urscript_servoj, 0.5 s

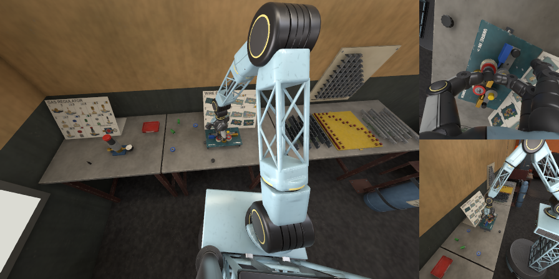R joints -12 39 9 116 -12 28 -1, 602 185 961, -3 -1 -100, 87 49 -3, 17, tips 0 -23 158, 30 95 176, 0 17 160, -30 95 176. Torso joints 629. Base. Camera 10 209 1768, 56 4 -83, 7 -100 0
servoj([-0.2024, 0.6730, 0.1534, 2.0245, -0.2028, 0.4913, -0.0088])
rq_move(226)
set_thumb([0.000, -0.023, 0.158])
set_index([0.030, 0.095, 0.176])
set_middle([0.000, 0.017, 0.160])
set_ring([-0.030, 0.095, 0.176])
set_torso([0.629])
set_base([0.000, 0.000, 0.0000])

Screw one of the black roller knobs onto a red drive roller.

servoj([-0.3886, 0.6672, -0.0948, 2.0342, 0.1876, 0.4646, 0.7624])
rq_move(251)
set_thumb([0.000, -0.011, 0.151])
set_middle([0.000, 0.001, 0.152])
set_ring([-0.030, 0.096, 0.176])
set_base([0.000, 0.000, -0.0003])
